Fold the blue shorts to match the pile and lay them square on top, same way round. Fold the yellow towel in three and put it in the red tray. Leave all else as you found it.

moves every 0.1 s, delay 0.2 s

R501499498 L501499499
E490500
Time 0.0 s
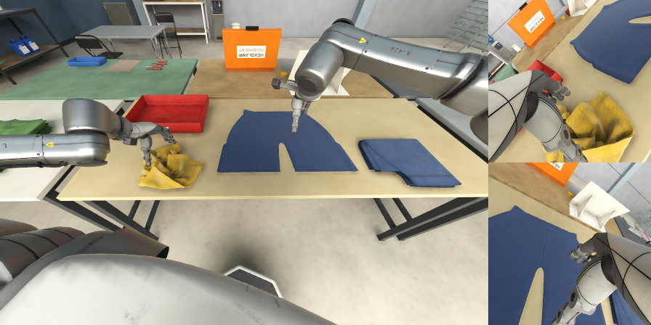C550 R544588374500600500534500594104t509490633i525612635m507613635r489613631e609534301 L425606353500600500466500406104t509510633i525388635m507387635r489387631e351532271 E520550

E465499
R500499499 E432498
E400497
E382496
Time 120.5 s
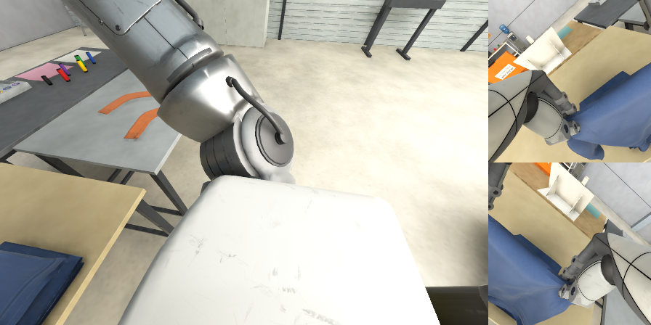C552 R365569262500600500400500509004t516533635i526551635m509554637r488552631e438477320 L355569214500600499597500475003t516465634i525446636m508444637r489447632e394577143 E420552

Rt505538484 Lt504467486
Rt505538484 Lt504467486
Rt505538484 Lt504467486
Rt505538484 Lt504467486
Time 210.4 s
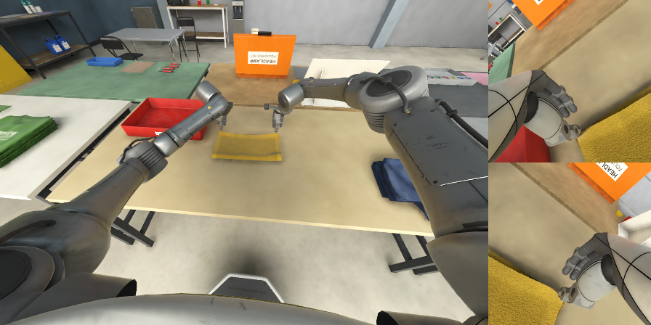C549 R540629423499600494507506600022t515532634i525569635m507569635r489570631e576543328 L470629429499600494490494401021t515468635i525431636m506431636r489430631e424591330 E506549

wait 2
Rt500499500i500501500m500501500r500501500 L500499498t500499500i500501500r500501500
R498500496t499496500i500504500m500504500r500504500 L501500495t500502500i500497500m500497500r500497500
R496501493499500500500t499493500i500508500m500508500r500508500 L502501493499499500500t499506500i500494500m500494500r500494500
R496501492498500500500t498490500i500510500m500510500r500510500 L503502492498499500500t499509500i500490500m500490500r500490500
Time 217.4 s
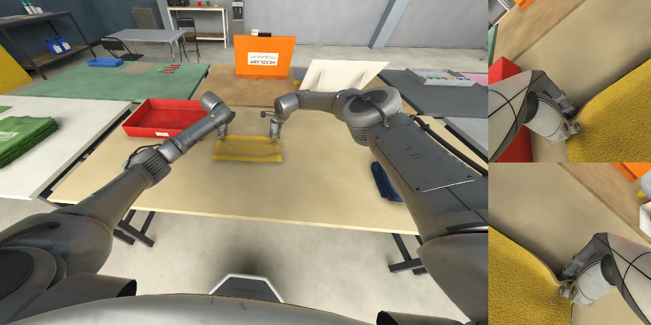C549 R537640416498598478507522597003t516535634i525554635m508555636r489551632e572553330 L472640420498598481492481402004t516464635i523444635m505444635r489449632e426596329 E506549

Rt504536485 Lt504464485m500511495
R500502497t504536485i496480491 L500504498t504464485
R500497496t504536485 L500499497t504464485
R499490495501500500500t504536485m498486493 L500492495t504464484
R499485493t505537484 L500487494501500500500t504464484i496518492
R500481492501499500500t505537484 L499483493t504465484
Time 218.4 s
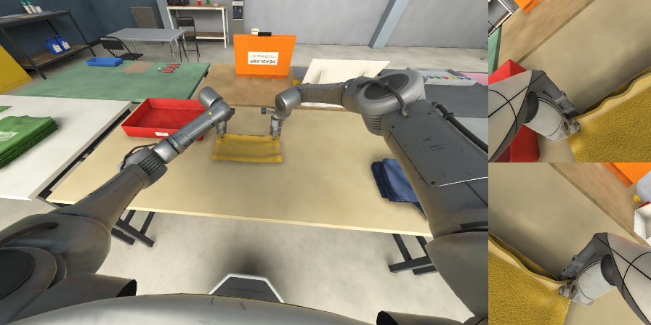C549 R537633413498598480507520598002t516536635i526553635m509555637r489551632e576543328 L471634417498598482492482402002t516462635i522444636m506444635r489449632e422596327 E506549

R499484490502500499500t505537484 L499484491502500500500t504465484m499512494
R499483490503500499500t505537484 L499484491502500499500t504465484i496521491
R499483489t505537484 L500484490502500499500t504465484
R500484488502500500500t505537484 L499484490502500500500t504465484
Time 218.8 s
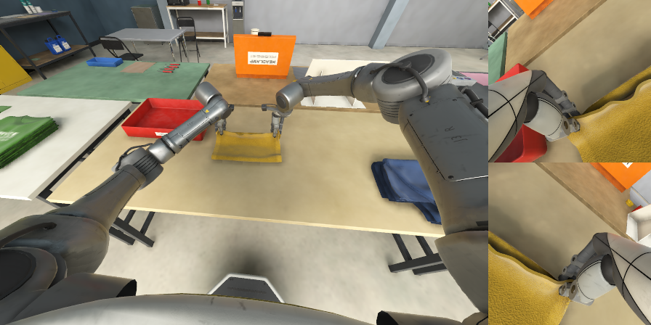C549 R536626410499599484507516598002t516536635i526553635m509555637r489551632e579532327 L471627414498599485492485401002t516462635i525444636m507444636r489449632e418596326 E506549

R500485488502500500500t505537484 L499485489502500500500t505464484
R499485487503500500500t505537484 L499485488502500500500t505464484m499513494
R499485487t505537484 L499485488502500500500t505464484
R498485486502500499500t505537484 L499485487t505464484
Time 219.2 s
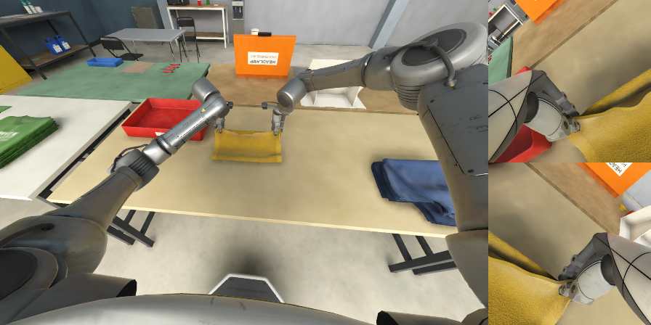C549 R536621406499599487507513599002t516536635i526553635m509555637r489551632e581526325 L471621411499599488492488401002t516462635i524444636m506444636r489449632e416596326 E506549

R499486485502500499500t505536484 L499485487502500500500t505464484
R499485486503499500500t505536484 L499486487t505464484
R499490490t505536484 L500491490501500500500t505464484
R500496494t505536484 L501495495t505464484
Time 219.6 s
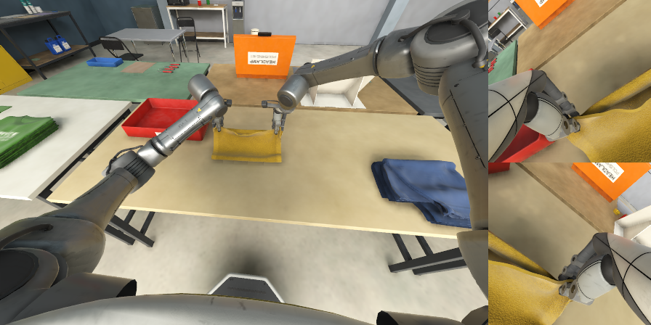C549 R536615401500600491507509599002t516536635i526553636m509555637r489551632e582517323 L470615406499600491492491401002t516462635i524444636m505445636r489449632e413597324 E506549

Rt505536484 Lt505464484
Rt505536484 Lt505464484
R500499499t505536484 Lt505464484
Rt505536484 Lt505464484
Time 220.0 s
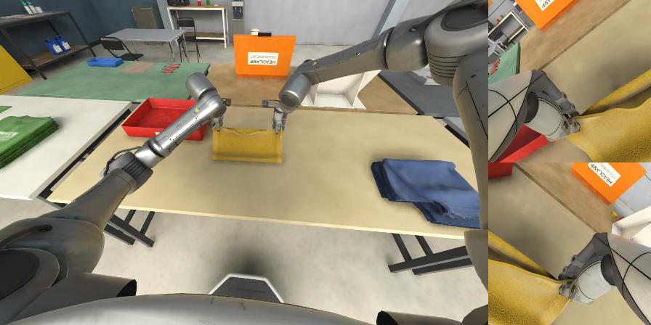C549 R535613399499600492507508599002t516536635i526553636m509555637r489551632e583514321 L470613404499600492492492401002t516462635i524444636m505445636r489449632e412597324 E506549

Rt505536484 Lt505464484
Rt505536484 L500499499t505464484
Rt505536484 Lt505464483
R500497497t505536484 L500497497t505464483
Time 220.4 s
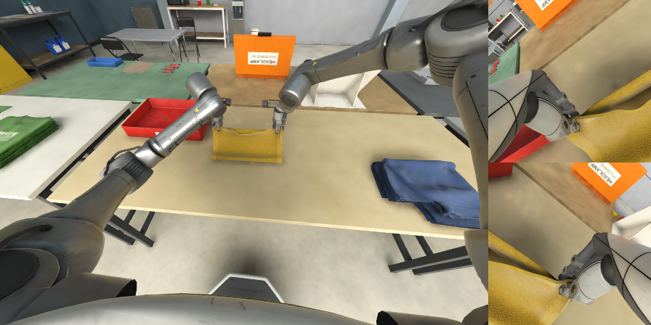C549 R535613399500600492507508599002t516536635i526553636m509555637r489551632e583514321 L470613404499600492492492401002t516462635i524444636m505445636r489449632e412597324 E506549

R500490492501500500500t505536484 L499490492501500500500t505464484
R500483487502500500500t505536484e499484493 L499483488502500500500t505464484
R499480485503500500500t505536484e498481492 L498480487503500500500t505464484e494496501
R499480485t505536484 L498480487t505464483e494494502
R499481487502500499500t505536484 L498480489502500500500t505464483
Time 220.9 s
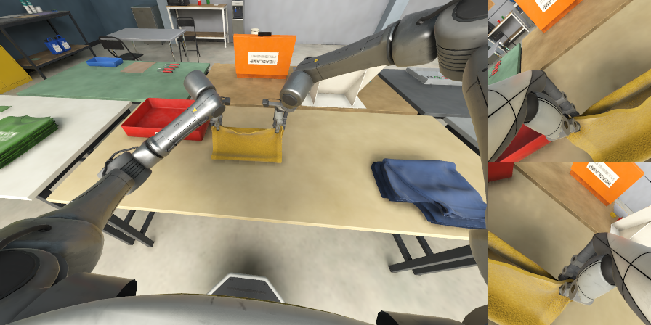C549 R535609396499600493507507600002t516536635i526554636m509555637r489551632e583510319 L470610402499600493492493401002t516462635i524444636m505445636r489449632e411597323 E506549

R500482488502500499500t505536484 L500481489502500500500t505464483
R500481488502500500500t505536484 L500480489502500500500t505464484
R500480488502500500500t505536484 L499480489502500500500t505464484
R499479488502500500500t505536484 L499479489502500500500t505464483
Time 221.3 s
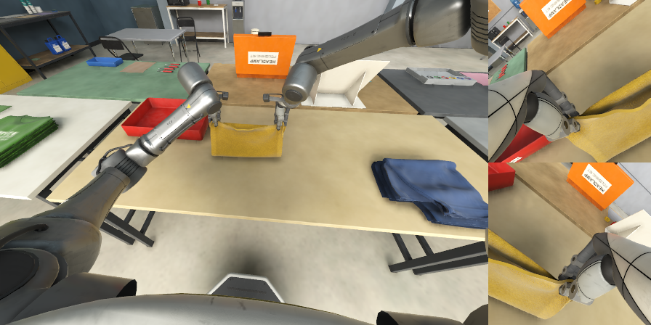C549 R535601391500600497507503600002t516536635i526554636m509555637r489551632e584499314 L469601397500600497492497400001t516462635i524444636m505445636r489449632e408594324 E506549

R499479488502500500500t505536484 L499479490502499500500t505464483
R499479489502500499500t505536484 L499479490502499500500t505464483
R500479491502500499500t505537484i493480491 L499479491502500500500t505464484
R500479492502500500500t505537484 L500478493502501500500t505464484e497489504
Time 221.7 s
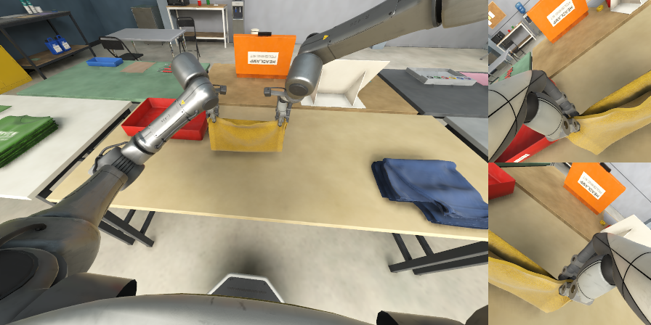C549 R534592387500600501507499600002t516536635i526554636m509555637r489551632e585493310 L469592393500600501492501400001t516462635i524444636m505445636r489449632e407592325 E506549

R500479494502500500500t505537484 L500478495502500500500t505464484e492482505
R500478495t505537484 L500478496t505464484e488476506
R500478496501500500500t505537484 L500478497501500500500t505464484e487473506
R500477497501500500500t505537484 L500477497501500499500t505464483e487472505
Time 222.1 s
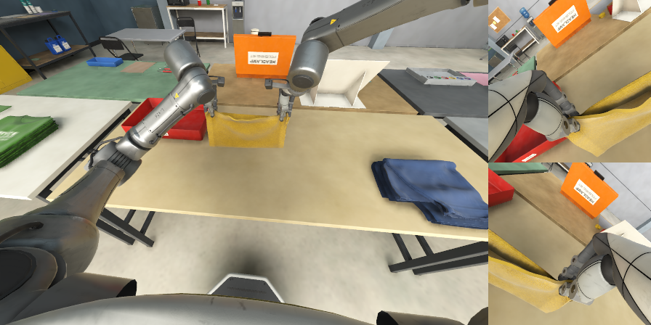C549 R534584385501600504507496600002t516536635i526553635m509555637r489551632e586488306 L469584391500600504492504400001t516462635i524444636m505445636r489449632e404585327 E506549

R500480497t505537484 L500480497t505464483i496522490e490475504
Rt505537484 L500488498501500500500t505464483e495487502
R501496499t505537484 Lt505464483e499496501
Rt505537484 Lt505464484i494520491
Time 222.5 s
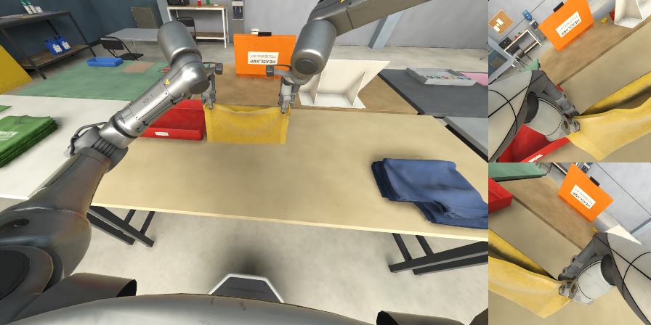C549 R534576384500600505507495600002t516536635i526553635m509555637r489551632e588485303 L468577391501600505492505400001t516462635i524444636m505445636r489449632e400576328 E506549

Rt505537484 Lt505464484
R500499498501500500500t505537484 Lt505464484
Rt505537484 Lt505463483m501513493
Rt505537484 Lt505463483
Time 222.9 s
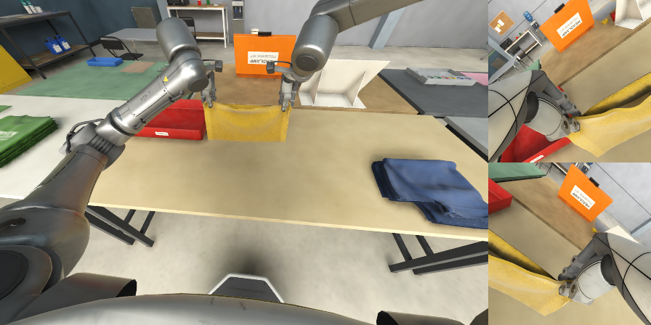C549 R534576384500600504507496600002t516536635i526553635m509555637r489551632e588485302 L469576391501600505492505400001t516462635i527445636m505445637r489449632e400575328 E506549

Rt505537484 Lt505463483
Rt505537484 Lt505463483i492521490m497514493
Rt505537484 Lt505463483
Rt505537484 Lt505463483
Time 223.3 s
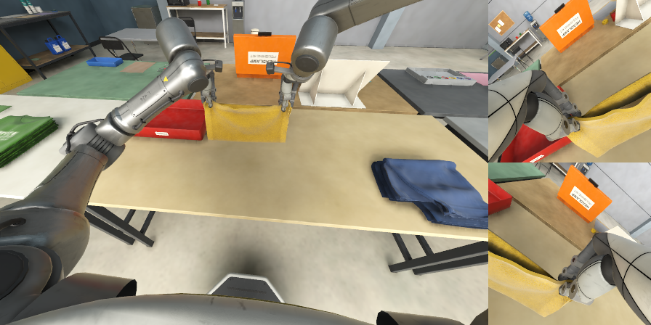C549 R534576384501600505507495600002t516536635i526553635m509555637r489551632e588485302 L468576391501600505492505400001t517461635i527445636m510444637r489449632e400575329 E506549

Rt505537484 Lt505463483
Rt505537484 Lt505463483
Rt505537484 Lt505463483
Rt505537484 Lt505463483
Rt505537484 Lt505463483
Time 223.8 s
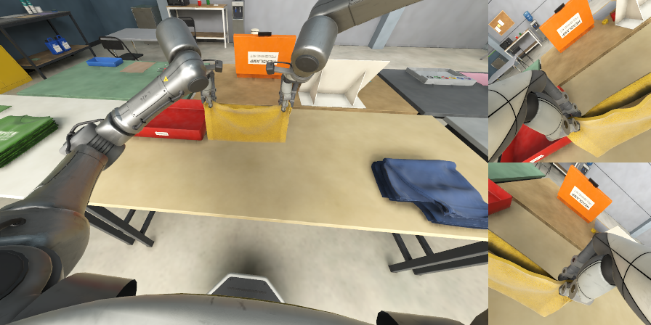C549 R534575384501600505507495600002t516536635i526553635m509555637r489551632e588485302 L468576391501600505492505400001t516461635i527445636m509444637r489449632e400575329 E506549

Rt505537484 Lt505463483
Rt505537484 Lt505463483
Rt505537484 Lt505463483
Rt505537484 Lt505463483 B501503500
Rt505537484 Lt505463483 B503510500
Rt505537484 Lt505463483 B506519500
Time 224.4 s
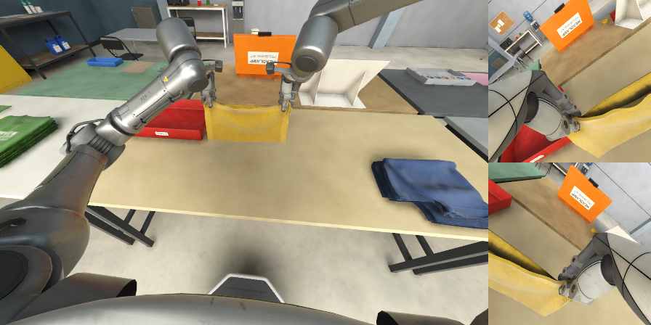C549 R534575384501600505507495600002t516536635i526553635m509555637r489551632e588485302 L468576391501600505492505400001t516461635i527445636m509444637r489449632e400575329 E506549

Rt505537484 Lt505463483 B508528500
Rt505537484 Lt505463483 B511536500
Rt505537484 Lt505463483 B514544499
Rt505537484 Lt505463483 B516550499
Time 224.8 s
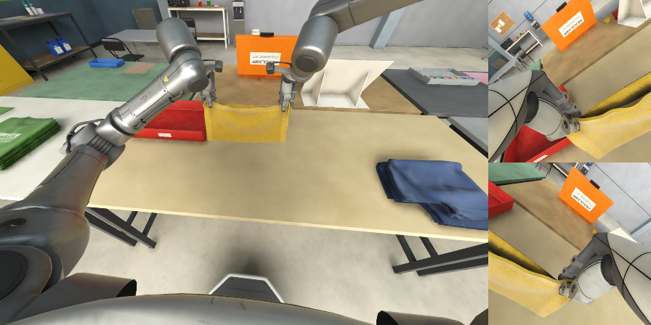C549 R534575384500600505507495600002t516536635i526553635m509555637r489551632e586485303 L468576391500600505492505400001t516461635i527445636m509444637r489449632e399575329 E506549

Rt505537484 Lt505463483 B517556499
Rt505537484 Lt505463483 B518561500
Rt505537484 Lt505463483 B520565499
Rt505537484 Lt505463483 B521568499
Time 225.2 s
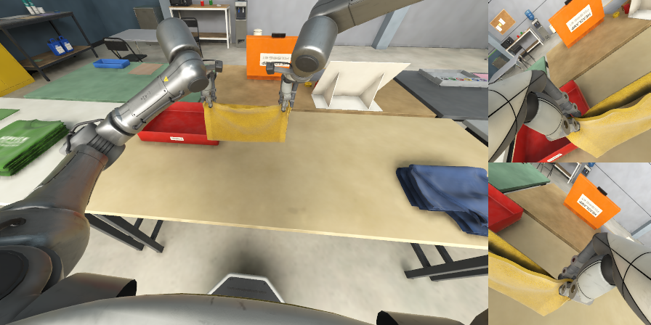C549 R534576384500600505507495600002t516536635i526553635m509555637r489551632e584485304 L468576391500600505492505400001t516461635i527445636m509444637r489449632e396575330 E506549

Rt505537484 Lt505463483 B522570499
Rt505537484 Lt505463483 B522571500
Rt505537484 Lt505463483 B522571500
Rt505537484 Lt505463483 B521569500
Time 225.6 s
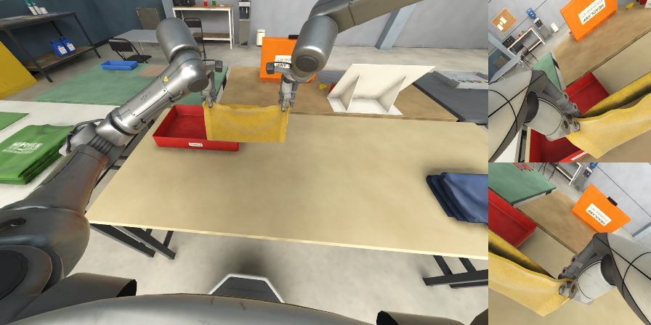C549 R534575384500600505507495600002t516536635i526553635m509555637r489551632e588485303 L468576391500600505492505400001t516461635i527445636m509444637r489449632e400575329 E506549

Rt505537484 Lt505463483 B520566499
Rt505537484 Lt505463483 B519562499
Rt505537484 Lt505463483 B518558499
Rt505537484 Lt505463483 B516551500
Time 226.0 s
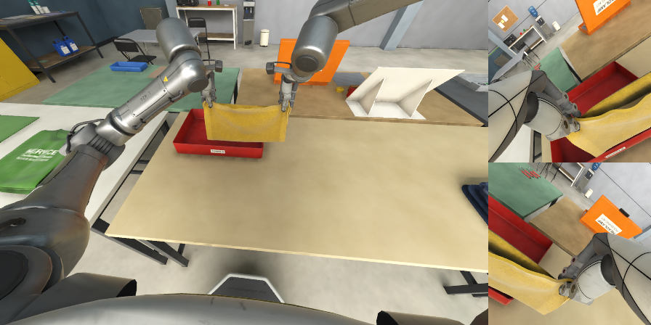C549 R534575384501600505507495600002t516536635i526553635m509555637r489551632e588485302 L469576391501600505492505400001t516461635i527445636m509444637r489449632e401575328 E506549

Rt505537484 Lt505463483 B514545500
Rt505537484 Lt505463483 B512537500
Rt505537484 Lt505463483 B509530499
Rt505537484 Lt505463483 B506521500
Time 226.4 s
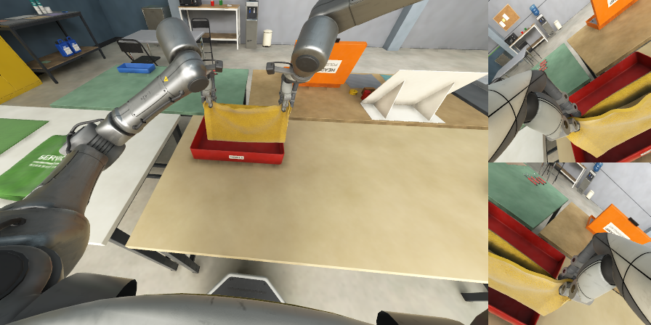C549 R534576384501600505507495600002t516536635i526553635m509555637r489551632e589485302 L469576391501600505492505400001t516461635i527445636m509444637r489449632e401575328 E506549

Rt505537484 Lt505463483 B503512500
Rt505537484 Lt505463483
Rt505537484 Lt505463483
Rt505537484 Lt505463483
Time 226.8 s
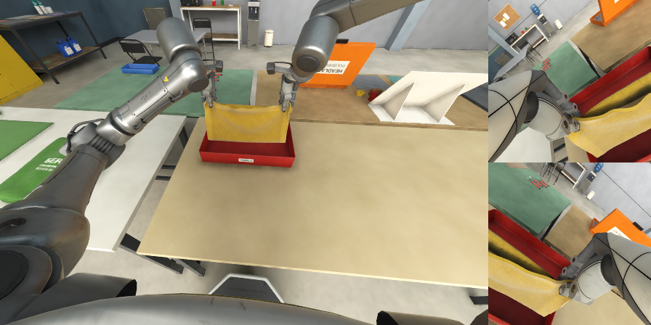C549 R534575384501600505507495600002t516536635i526553635m509555637r489551632e589485302 L469576390501600505492505400001t516461635i527445636m509444637r489449632e401575328 E506549

Rt505537484 Lt505463483
Rt505537484 Lt505463483
Rt505537484 Lt505463483
Rt505537484 Lt505463483
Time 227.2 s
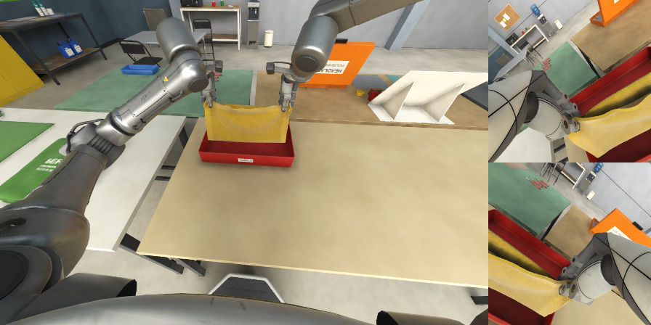C549 R534575384500600505507495600002t516536635i526553635m509555637r489551632e587485303 L468576391500600505492505400001t516461635i527445636m509444637r489449632e400575329 E506549

Rt505537484 Lt505463483
Rt505537484 Lt505463483
Rt505537484 Lt505463483
Rt505537484 Lt505463483
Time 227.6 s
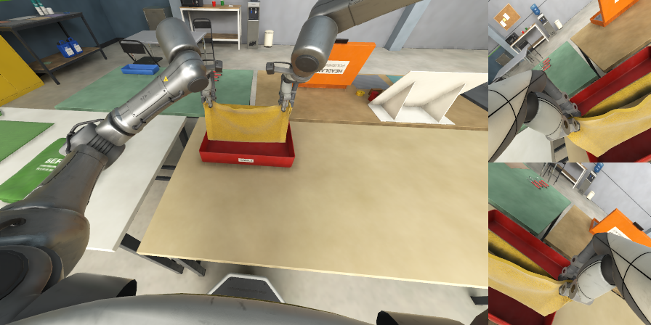C549 R534575384501600505507495600002t516536635i526553635m509555637r489551632e588485302 L468576391501600505492505400001t516461635i527445636m509444637r489449632e400575329 E506549

Rt505537484 Lt505463483
R501504499t505537484 L501504499t505463483
R502512499t505537484 L501511499t505463483
R502518499499499500500t505537484 L502517499499500500500t505463483
R501519500t505537484 L502519500t505463483
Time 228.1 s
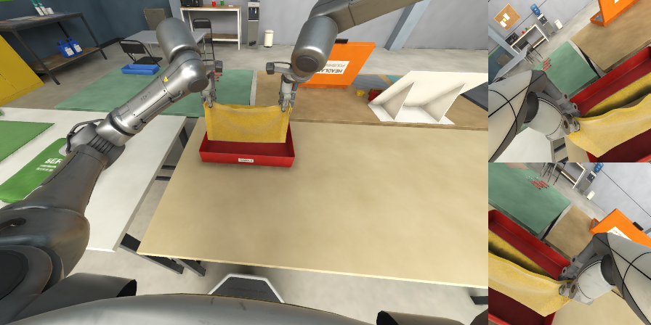C549 R534576384501600505507495600002t516536635i526553635m509555637r489551632e588485303 L469576391501600505492505400001t516461635i527445636m509444637r489449632e400576329 E506549

R502519501t505537484 L502519500499500500500t505463483
R502519501499500500500t505537484 L501518500t505463483
R501519501t505537484 L501518500499500500500t505463483
R501519502499500500500t505537484 L501519501499500500500t505463483
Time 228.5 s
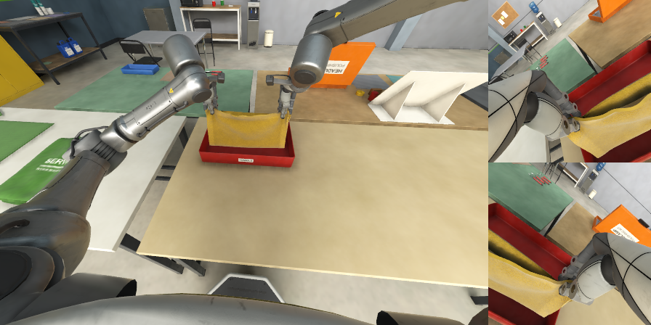C549 R535584385501600504507496600002t516536635i526553635m509555637r489551632e587488306 L469584391500600504492504400001t516461635i527445636m509444637r489449632e400580327 E506549

R501518503499500500500t505537484 L501518503499500500500t505463483
R501519503498500501500t505537484e496514511 L501519504498500500500t505463483
R501519504498500501500t505537484 L501519505498500501500t505463483
R501519506498500500500t505537484 L501518505498500501500t505463483
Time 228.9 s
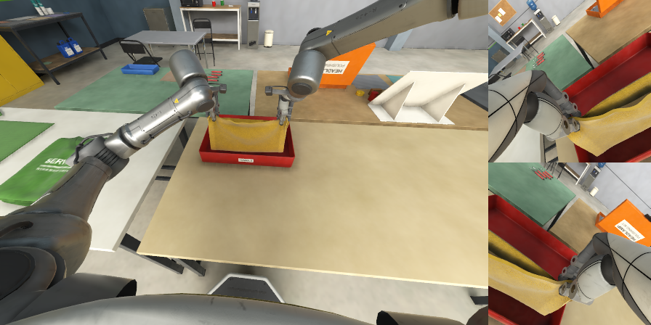C549 R535592386501600502507498600002t516536635i526553635m509555637r489551632e586493310 L469592392500600502492502400001t516461635i527445636m509444637r489449632e400584325 E506549

R501517507498499500500t505537484 L501516507498500500500t505463483
R501515508498499500500t505537484 L501515508498500500500t505463483
R502513510498500501500t505537484 L501513510498500500500t505463483
R502511512498500501500t505537484 L502511512497500500500t505463483
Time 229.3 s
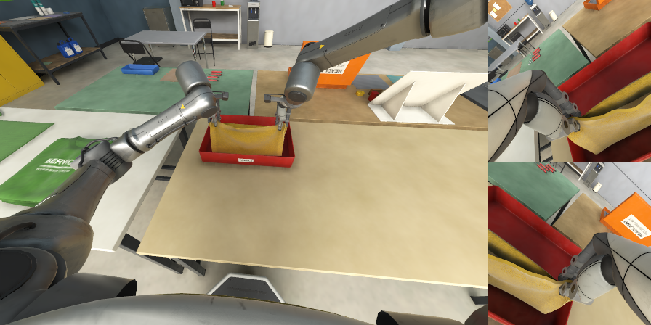C549 R535600389500600498507502600002t516536635i526553635m509555637r489551632e585499314 L470600395500600499492499400001t516462635i527445636m509444637r489449632e401587324 E506549

R502510515498500500500t505537484 L502509514497500500500t505463483
R502509516497500500500t505537484 L502509516497500500500t505463483
R502509517497500501500t505538484 L502508517498500500500t505463483
R503509517498500501500t505538484 L502508518498500501500t505463483
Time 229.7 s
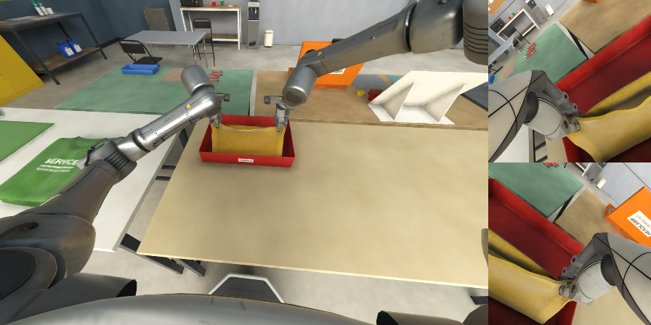C549 R535605394500600495507505600002t516536635i526553635m509555637r489551632e584506317 L470606400500600494493494400001t516462635i527445636m509444637r489449632e404587326 E506549

R503509517498500501500t505538484 L502509517498500501500t505463483
R502510515497500500500t505538484 L502510515497500500500t505463483
R501512514497500500500t505538484 L502512514497500500500t505463483
R502513513497500501500t505538484 L501512514497500500500t505463483
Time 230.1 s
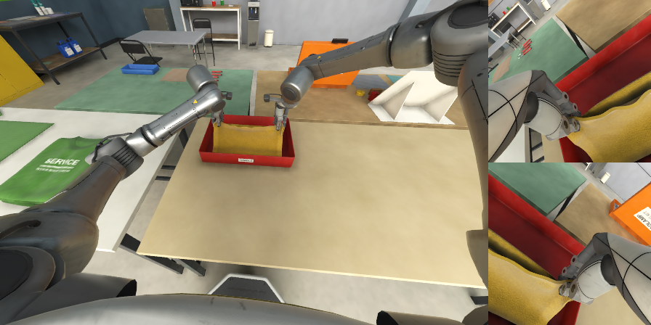C549 R536610401499600490507510599002t516536635i526553635m509555637r489551632e584515321 L471610407499600490493490401001t516462635i527445636m509444637r489449632e409586328 E506549

R501513513497500501500t505538483 L502513513497500500500t505462483
R502513513498500501500t505538483 L502513513498500500500t505462483
R501514512498499500500t505538483 L502514512498500501500t505462483
R502515512497500500500t505538483 L501514511497500501500t505462483
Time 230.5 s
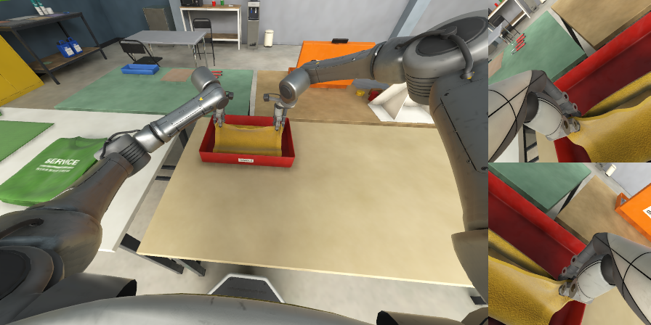C549 R537616408498599484507516599002t516536635i526553635m509555637r489551632e582527325 L472616414499599484493484401001t516462635i527445636m509444637r489449632e415585331 E506549

R502515511497500501500t505538483 L501514511497500500500t505462483
R501515510498500501500t505538483 L501515510498500500500t505462483
R501515509498500500500t505538483 L501515509498500500500t505462483
R501515508498500500500t505538483 L501515508498500500500t505462483
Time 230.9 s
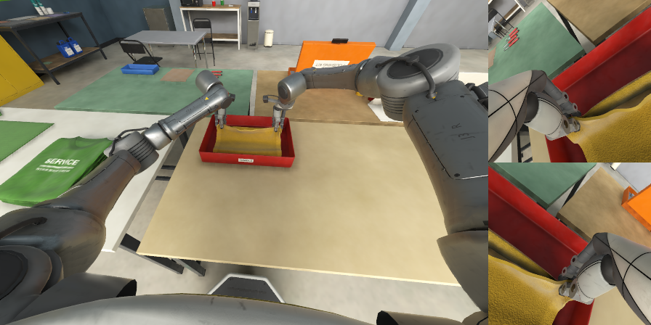C549 R538622413498598480506520598002t516536635i526553635m509555637r489551632e578538328 L472623419498598480493480402001t516462635i527445636m509444637r489449632e421584333 E506549

R501516508498500500500t505538483 L501515508498500500500t505462483
R501517508498500500500t505538483 L501516508498500501500t505462483
R501518507498500500500t505538483 L501517507498500501500t505462483
R501518506498500500500t505538483 L501518506498500500500t505462483
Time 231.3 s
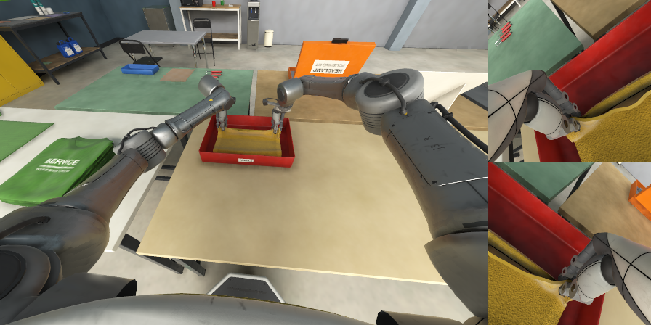C549 R538628417498597477506523597002t516536635i526553635m509555637r489551632e574546329 L472629423498597477493477403001t516461635i527445636m509444637r489449632e425584334 E506549

R501513503499500500500t505538483 L501513504t505462483
Rt505538483 Lt505462483
Rt505538483 L500500498500500501500t505462483
R501499497t505538483 Lt505462483
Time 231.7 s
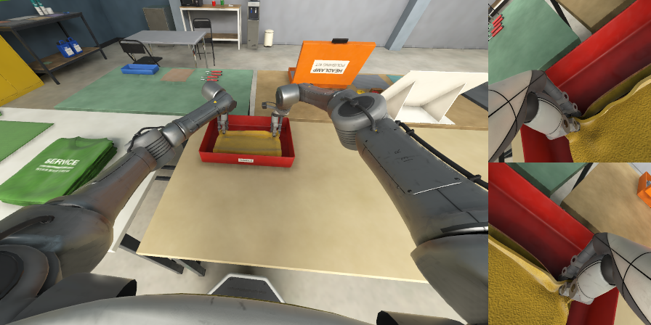C549 R538636420497596473507527596002t516536635i526552635m509555637r489551632e566557329 L473636426498596474493474404001t516461635i527445636m509444637r489449632e431584334 E506549

Rt505538483 Lt505462483
Rt505538483 Lt505462483
Rt505538483 Lt505462482
Rt505538483 Lt505462482
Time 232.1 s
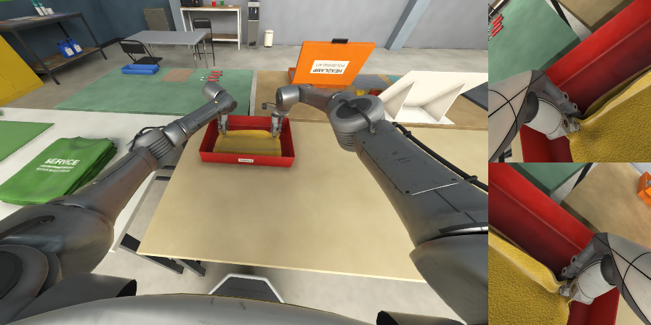C549 R538636421498596474506526596002t516536635i526552635m509555637r489551632e566558330 L473636426497596473493473404001t516461635i527445636m509444637r489449632e432583335 E506549

Rt504532487i495486494m497491495r500503500 Lt504468486i494516493m497510494r500497500
Rt501515494i498501499m497502497r500508500 Lt501486494i498499499m497498497r500492500
Rt499498498i499515501m498512499r500518500 Lt499504498i498488500m498488499r500482500
Rt499493499i496520500m499515498r500514500 Lt499509499i498486499m499488499r500485500
Rt499491499i499518498m499515499r500508499 Lt498512500i499482500m498487499r500492499
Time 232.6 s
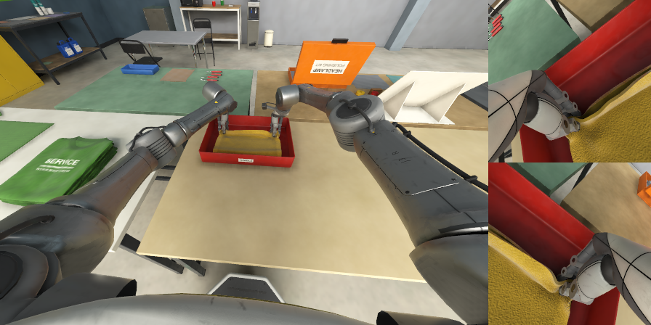C549 R538636421498596474507526596003t516536635i527553635m508558636r489556631e566558330 L473636426497596474493473404003t517461635i527442636m508440637r489444631e432583335 E506549

Rt499491500i498512498m499508499r500507500 Lt498511500i498490499m499493499r500494500
R500498497t499497500i499503500m499502500 Lt499503500i499497499m499497499
Rt500500501i500499501 Li500503499m500501500
hold
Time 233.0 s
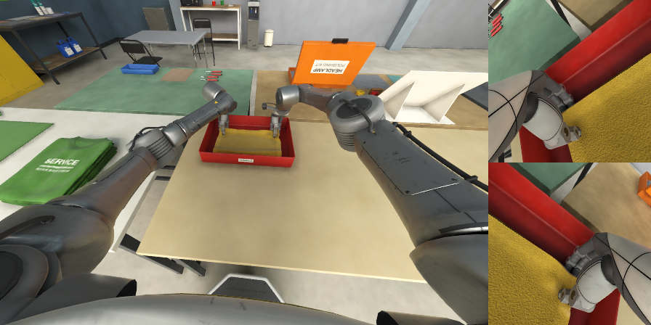C549 R538636420498596474506526596029t515528633i525574634m506573635r489569631e566557329 L473636426497596473493473404030t515472634i525425636m506427635r489431631e432584335 E506549

Ri501501500m500501500 Lt500498500
Rt501507499i500497499m500498500r500496500
Rt501512497i499495498m500497499r500495500
R500497498502500500500t501510497i499495499 L500497499502500499500
R501495500504500500500t500504499m500498500r500497500 L500495501505501499500
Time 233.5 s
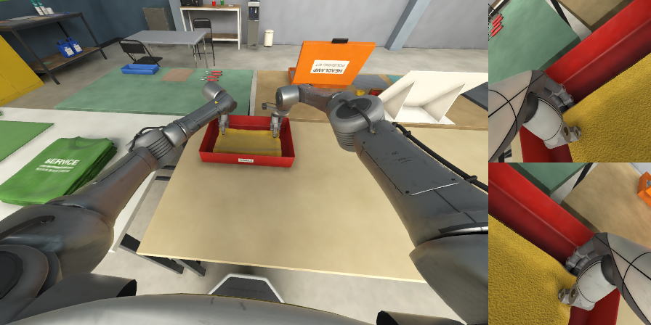C549 R538636420498596474506526596027t515530634i525573635m506573635r489572631e566558329 L473636426497596474493473404026t515470634i525428635m506428635r489428631e432584335 E506549

R501493501506499500500t499498501i500501501m500500501 L500494503506500499500
R500493503507499500500t499496502 L502493505507500499500e497499500
R501493504507500499500r500499500 L501492505507500499500
R501492504507500499500t499495501r500501500 L501492504507500499500
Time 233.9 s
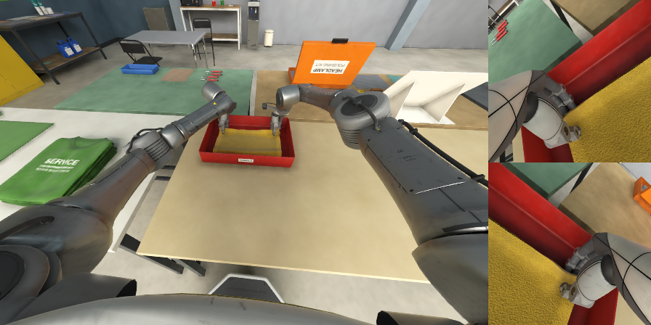C549 R538635422498598478506522597015t517538632i524568634m506569635r489567632e568555329 L473635427498598479492479403026t515470634i525428635m506428635r489428631e430585334 E506549

R501490502507500499500t499494500i500502500m500502500r500506500 L500491503506500499500
R500489500506500500500t499495500 L500490501506500500500
R500487498505500500500 L500488499505500500500
R501486498504500500500 L500487498505500500500
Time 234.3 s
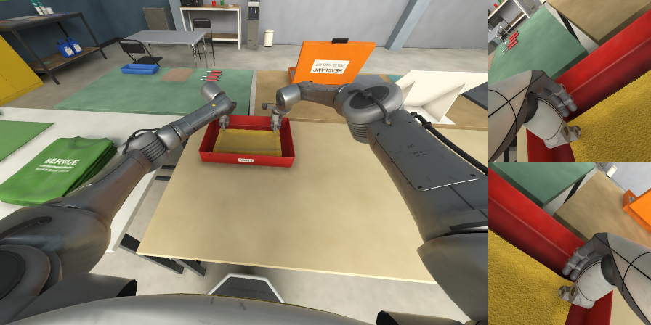C549 R539632424499599488506512599021t516533634i524570635m506570635r489568632e571550329 L473632430499599488492488401026t515470634i525428635m506428635r489428631e426585333 E506549

R500486498504500500500 L500486498504500499500
R500487497503500500500 L500487498503500499500
R500487497502500500500 L500487498502500500500
R500486497502500500500 L500487498502500500500
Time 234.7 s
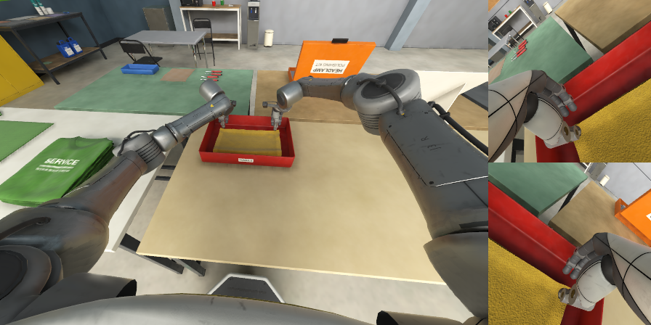C549 R538627425499600495506505600026t515530634i524571635m506572635r489572632e575542329 L473626430500600495492495400026t515470634i525428635m506428635r489428631e422586332 E506549

R500487497502500499500e497490499 L500487498502500500500
R500487496 L500487497
R500486496501500500500 L500487497501500500500
R500487496502500500500 L500487496502500500500
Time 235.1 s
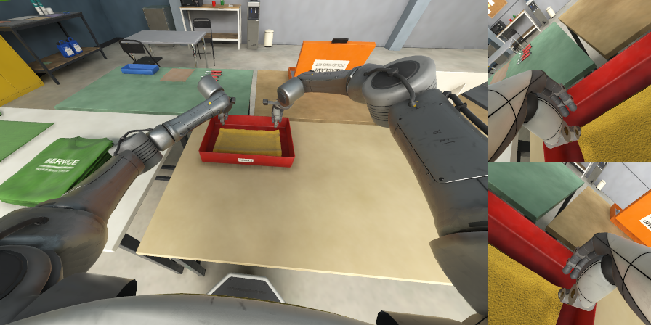C549 R538622424500600498506502600026t515530634i524571635m506572635r489572632e575536328 L473622430500600498492498400026t515470634i525428635m506428635r489428631e421585332 E506549

R501491497 L501490497
R500495497
R500498498
hold
